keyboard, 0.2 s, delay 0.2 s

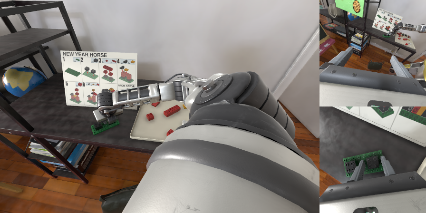R -247 495 444, -26 88 39, 83 0 55, 46. L -436 248 -303, -9 34 94, 99 -4 11, 110. Base. Head -62 43. Camera 523, 0 68 74, 100 0 0

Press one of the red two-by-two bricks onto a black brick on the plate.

R> r12
